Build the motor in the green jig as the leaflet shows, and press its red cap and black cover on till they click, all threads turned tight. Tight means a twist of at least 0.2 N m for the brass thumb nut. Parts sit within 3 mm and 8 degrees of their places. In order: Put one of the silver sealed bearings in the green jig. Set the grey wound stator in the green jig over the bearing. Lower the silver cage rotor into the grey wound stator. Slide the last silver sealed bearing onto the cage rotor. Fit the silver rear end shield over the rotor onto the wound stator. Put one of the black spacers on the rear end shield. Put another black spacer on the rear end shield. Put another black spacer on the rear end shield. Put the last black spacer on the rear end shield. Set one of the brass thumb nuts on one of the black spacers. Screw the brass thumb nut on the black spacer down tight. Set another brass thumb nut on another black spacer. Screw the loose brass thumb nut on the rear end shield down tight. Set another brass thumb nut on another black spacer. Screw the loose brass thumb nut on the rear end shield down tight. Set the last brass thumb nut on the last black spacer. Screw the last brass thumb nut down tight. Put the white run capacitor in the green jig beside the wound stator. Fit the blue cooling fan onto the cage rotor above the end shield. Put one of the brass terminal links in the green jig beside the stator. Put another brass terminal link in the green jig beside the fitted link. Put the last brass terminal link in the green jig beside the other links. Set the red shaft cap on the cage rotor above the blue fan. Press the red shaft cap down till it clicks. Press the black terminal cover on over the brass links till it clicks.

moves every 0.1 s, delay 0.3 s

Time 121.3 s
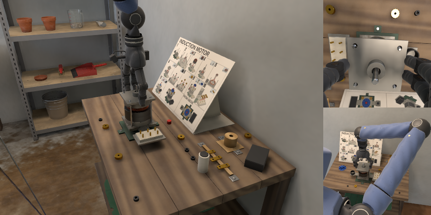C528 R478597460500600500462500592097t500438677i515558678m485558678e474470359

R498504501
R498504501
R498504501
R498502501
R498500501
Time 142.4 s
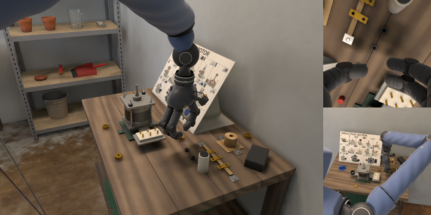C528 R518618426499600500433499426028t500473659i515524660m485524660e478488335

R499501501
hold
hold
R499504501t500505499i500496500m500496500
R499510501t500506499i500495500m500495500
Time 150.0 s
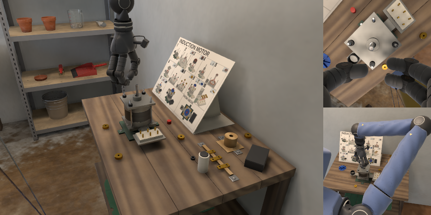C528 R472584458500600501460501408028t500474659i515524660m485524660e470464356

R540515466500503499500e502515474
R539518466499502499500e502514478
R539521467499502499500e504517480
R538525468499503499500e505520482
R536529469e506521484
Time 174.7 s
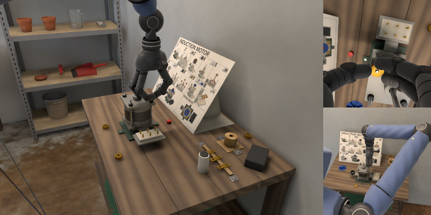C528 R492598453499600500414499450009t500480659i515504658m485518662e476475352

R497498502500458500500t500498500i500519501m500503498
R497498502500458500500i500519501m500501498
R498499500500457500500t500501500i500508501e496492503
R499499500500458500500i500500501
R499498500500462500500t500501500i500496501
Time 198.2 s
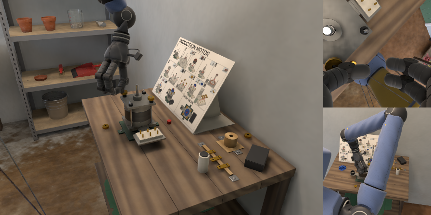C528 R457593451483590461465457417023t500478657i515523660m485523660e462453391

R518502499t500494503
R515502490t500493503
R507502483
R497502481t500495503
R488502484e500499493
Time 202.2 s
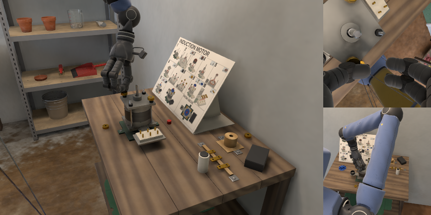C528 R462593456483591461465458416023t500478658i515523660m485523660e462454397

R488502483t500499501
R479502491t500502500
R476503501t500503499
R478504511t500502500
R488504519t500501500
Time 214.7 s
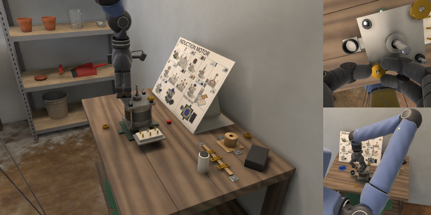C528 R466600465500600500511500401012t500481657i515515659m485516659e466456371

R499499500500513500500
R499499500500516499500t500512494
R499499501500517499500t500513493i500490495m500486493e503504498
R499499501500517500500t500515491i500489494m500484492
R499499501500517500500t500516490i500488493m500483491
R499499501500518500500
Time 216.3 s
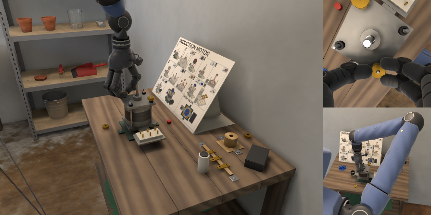C528 R466600464500600500437500422012t500481657i515514659m485516660e470462368

R499499501500506499500
R498499501500506500500
R498499501499506500500e501501501
R499499501499506500500
R498499501500506500500
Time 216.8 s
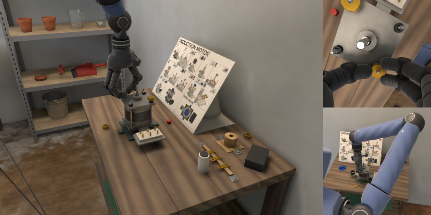C528 R466600464500600500429500430012t500481657i515514659m485516660e470463368

R498499501500507500500
R499499501500507499500
hold
hold
R498499501499509500500
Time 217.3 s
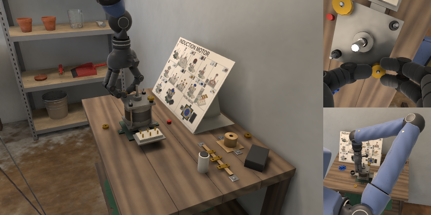C528 R466600464499600500421500438012t500481657i515514659m485516660e471463367

R499499501499517500500e502503500
R499499501500516500500
R498499501500512500500i500489494m500483490
R498499501500511500500
R499499501500510500500
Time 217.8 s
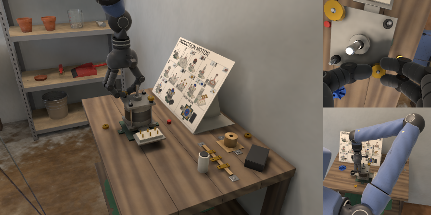C528 R466600464500600500413500451012t500481657i515514659m485516660e471464368

R499499501500506500500
hold
hold
R499498501t500508496i500494498m500491496
Rt500499500i500499500m500499500
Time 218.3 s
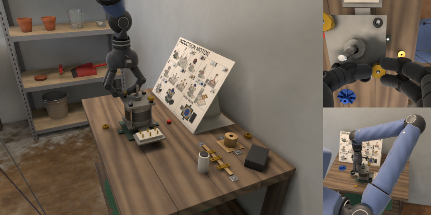C528 R466600464500600500406500467012t500481657i515514659m485516660e472465366

Rt500498500i500501500m500501500
R499497502t500498499i500503499m500502499
R499495502t500497499i500504499m500503499
R499492501t500497500i500503499m500503499
R498488501t500498501i500503499
R498487501i500502499
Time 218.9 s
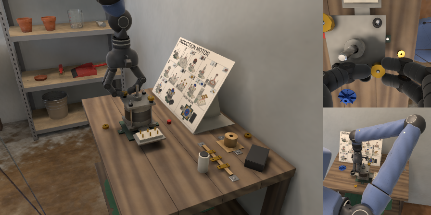C528 R466599464499600501405500468018t500478657i515517660m485519660e472465366

R499493500t500501500i500503500m500501500
Rt500501500
Ri500502501
Rt500500501
R498497501t500496501i500505501m500504501
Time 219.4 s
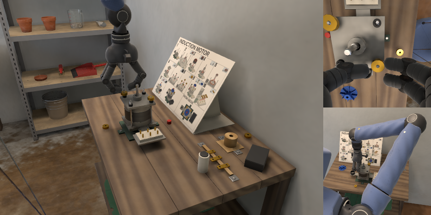C528 R466595464500600500405500468023t500476658i515521659m485522660e471463365

R497491501500502499500t500492500i500508500m500508500e497494500
R495484500500505499500t500493500e494490497
R490479498500512500500
R484478497499520500500m500502500
R480482496499526500500
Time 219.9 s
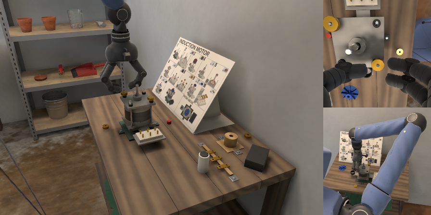C528 R466593464500600500405500470034t500471658i515527660m485527660e470462365

R478491496500530500500e499500493
R477502495500531500500e503505495
R477512495500531500500e508512499
R478527495499528501500e514520504
R481539496499524501500e518527509
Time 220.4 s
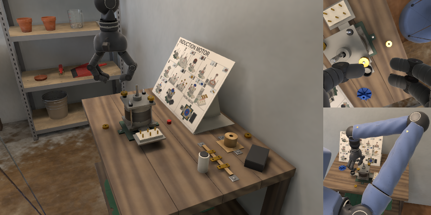C528 R457585462501600500401501515039t500468658i515530660m485530660e467458361

R486549497500519500500e520534513
R489554498500513500500e521537515
R493549499500507500500e519535513
R496540499500503500500e515530509
R497527500e510522505
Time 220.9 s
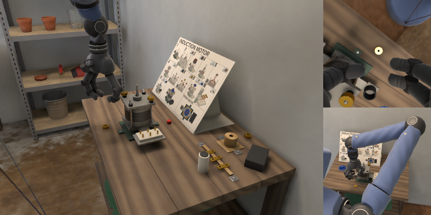C528 R447606459500600500418500557039t500468658i515530660m485530660e474469366

R498516500e506514502
R499506500
R499501501
hold
hold
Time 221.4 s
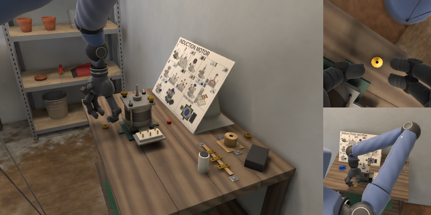C528 R446623459500600499421500561039t500468658i515530660m485530660e481483373

R499504501t500505500i500496500m500496500
R498510501t500506500i500495500m500495500
R498515501i500495500
R499516501t500503500i500495500m500495500
R499513501t500502500i500495500m500495500
R499507500t500502500i500495500m500495500
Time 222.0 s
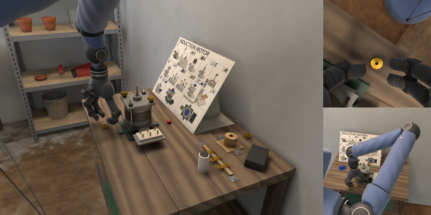C528 R446626459500600500421500561033t500472659i515527660m485527660e482485374

R499502500t500503500i500495500m500495500
Rt500503500i500495500m500495500
Rt500504500i500495500m500495500
Rt500504500i500495500m500495500
Rt500504500i500495500m500495500
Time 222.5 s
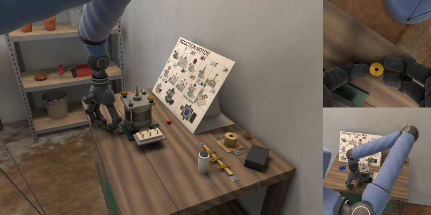C528 R446632459500600500421500561021t500476659i515520660m485520660e484490375

Rt500500499i500499500m500499500
Rt500502498i500499499m500498499
Rt500504497i500497498m500497498
Rt500505498i500497498m500497498
hold
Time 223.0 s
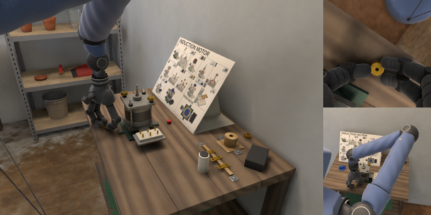C528 R446631459500600500421500561014t500479659i515515661m485516661e484490375

R499495501t500506498i500495498m500495498
R499488501e497491496
R499476501e494482492
R499464501e491476487
R501454501e488471482
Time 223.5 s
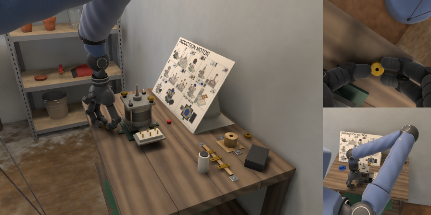C528 R446631459500600500421500561014t500479659i515515660m485516661e484490375

R502447502500500500500e484467481
R504443503500499500500e482465481
R506443503e481467481
R510445505499498500500e482470483
R514446507499497500500e482473486
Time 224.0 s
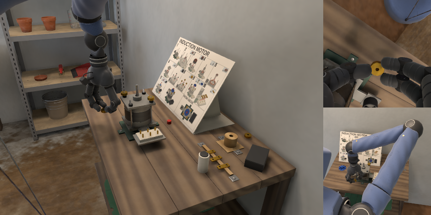C528 R447610459500600500420500561014t500479659i515515661m485516661e477475369

R520451508500496500500e484477489
R525461509500495500500e488483494
R531476511499494500500e495492502
R535492513499493500500e501501509
R537509514500492500500e507508513
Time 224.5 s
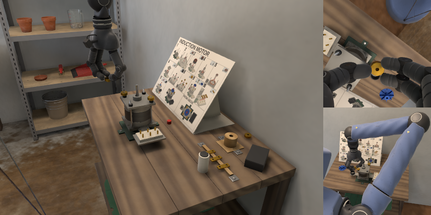C528 R454581462500600500418500557014t500479659i515515661m485516661e467457360

R538522514500492499500e512515516
R534528512500493499500e514519517
R526529509500494499500t500505498i500495497m500494497e512518514
R517523506501496499500
R508516504501498499500
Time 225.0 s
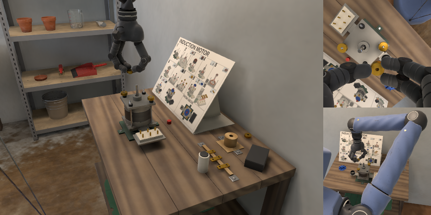C528 R474579469499600500410499545014t500479659i515515661m485516661e468458365

R503508502
hold
R499500501500500499500
hold
hold
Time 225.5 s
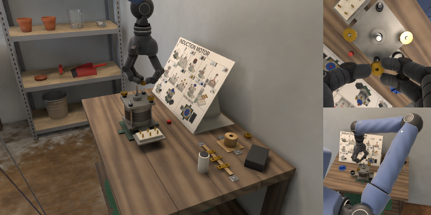C528 R484591472499600500408499539014t500479659i515515661m485516661e472465370

R498500500500500498500
R497502500501500495500
R496503500502500495500
R497503500501500497500
R498504501
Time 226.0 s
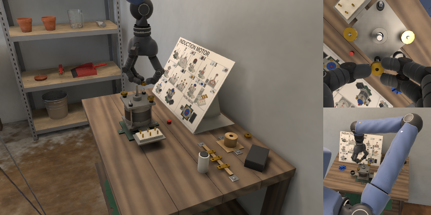C528 R484591472501600500408501538014t500479659i515515661m485516661e472465370

R499505501
R499505501
R499504501
R498503500
R498503500
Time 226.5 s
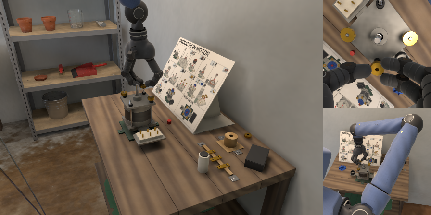C528 R483594472506600502408505539014t500479659i515515661m485516661e473466370

R498503501
hold
R499499501
hold
hold
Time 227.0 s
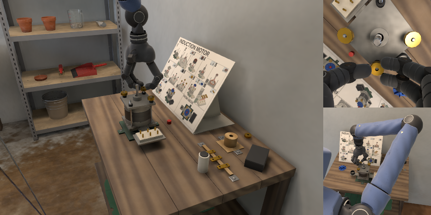C528 R483597472506600502408505539014t500479659i515515660m485516661e473468370

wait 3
Rt500505498m500494496
R498498501t500502499i500498499m500497498
Rt500499500i500501500m500501500
Rt500498500i500502500m500502500
R499496501500500502500t500497500i500504500m500504500
R500491501502500509500t500494500i500508500m500508500
R498487502504500518500t500497499
R491488505508500526500t500499499i500505500
R484491508511500528500m500501499
R484497506509500521500t500501500
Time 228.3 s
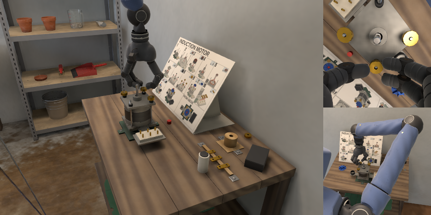C528 R483595472500600503408499539021t500475659i515518660m485520661e474469368

R485501502505500513500
R483503498503500506500e503511489
R483503495501500502500e501506489
R479504499
R479504507t500502500
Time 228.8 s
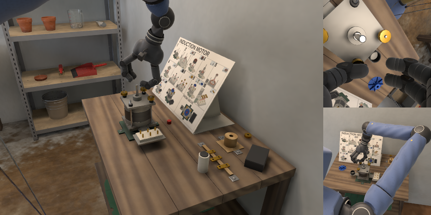C528 R476592474461591516416458535026t500475659i515523660m485523660e481484356

R486504515
R493503520
R503503519
R512502514t500499501
R517500504t500497501
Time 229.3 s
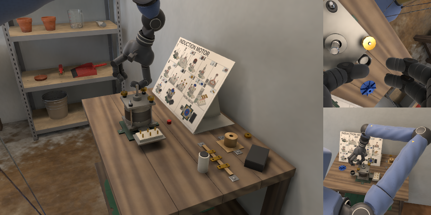C528 R468592475461591516417458535025t500476658i515523660m485523660e481485355

R518500495t500496502e500500498
R512500486e498497490
R504501480t500493503
R493502479
R484503485t500494502
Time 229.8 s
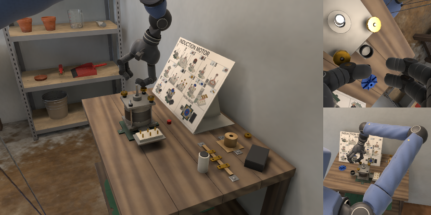C528 R474593481460590516417457534021t500479657i515523660m485523660e482485361

R480504496t500495502
R480504506t500495502
R485504514
R492504519t500498502
R503504519t500499502
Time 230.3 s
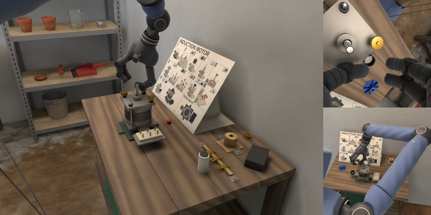C528 R471592473461591517416458534027t500474658i515523660m485523660e480484353

R512504515
R516504505e502503506
R517503495
R512502485
R504502479
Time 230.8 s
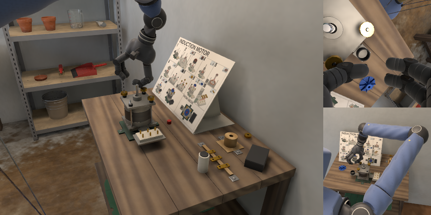C528 R470593481461591516417458535026t500475659i515523660m485523660e482485361

R492503479
R482504485
R478504496
R479504507
R484505516
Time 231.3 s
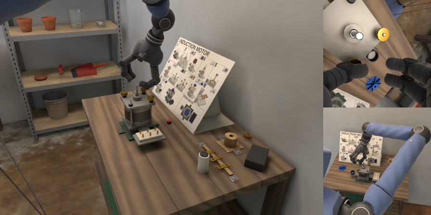C528 R475592475461591516416458534027t500473659i515523660m485523660e481484356

R492505521t500501500e504506516
R503504520
R512504514
R516503504t500499500
R517502494t500498501
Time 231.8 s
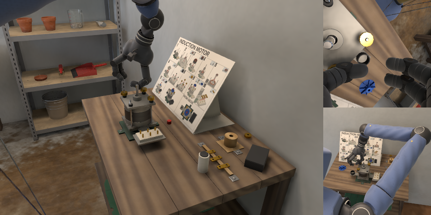C528 R467593478462591516416458536027t500474659i515523660m485523660e481484358

R512501485
R504501479t500495502
R493503480t500494502
R484503486
R479504496e501505492
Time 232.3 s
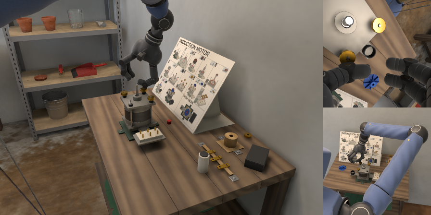C528 R475593479460590516416457534023t500478658i515523660m485523660e481485360

R480504506t500496502
R485504514
R493504519t500498502
R503504519t500499502
R511504514
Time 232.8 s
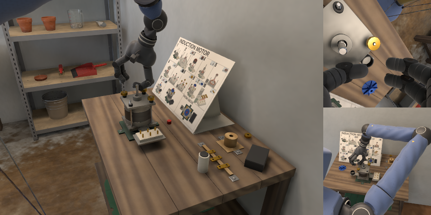C528 R469593474461591516416458535027t500473658i515523660m485523660e480484354

R516504504t500499501
R517502495
R512502486t500496502e500501488
R504502480t500494502
R492503479
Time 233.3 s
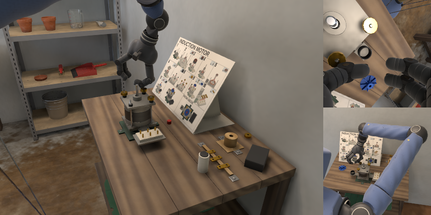C528 R472593481461590516417457535024t500477658i515523660m485523660e482485362

R483504485t500495502
R479504495
R480504506
R485504515t500499501
R492504521
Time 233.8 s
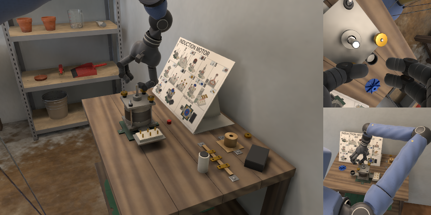C528 R473593473461591517416458534027t500474659i515523660m485523660e481484354

R502505520t500501500e504506517
R511505515
R516504505
R518503494
R513503485t500496502
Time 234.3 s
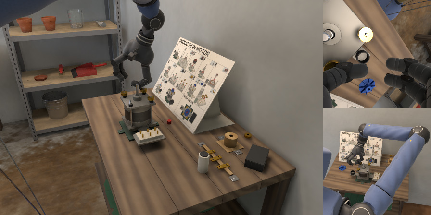C528 R468593480461591516416458536026t500475658i515523660m485523660e481485360

R505503479t500493503
R493504479t500492504
R484505484t500491504
R480505495t500492504e501505491
R479506504t500493503
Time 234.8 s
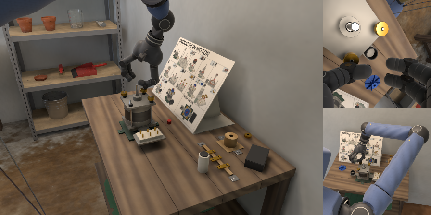C528 R475593477461591516416457534021t500480657i515523660m485523660e481484358

R482507513
R489507519t500501501
R500507520t500503501
R510507516t500503501
R515507507t500502501
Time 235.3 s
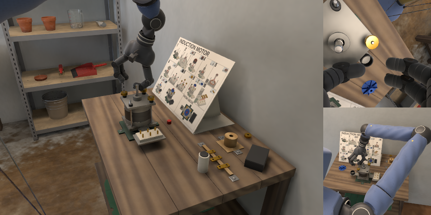C528 R469593475463591516416460535032t500469660i515523660m485523660e480483356

R517505498
R511504494t500496502
Rt500493503
Rt500492503
Rt500491503
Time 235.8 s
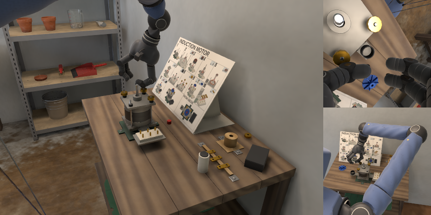C528 R474594481461591516416458535021t500479658i515523660m485523660e482485362

R499502496t500491502
R501501489t500491502
R502499481500501500500t500491502
R504497482497501495500e495489491
R506494488495499488500e490475507
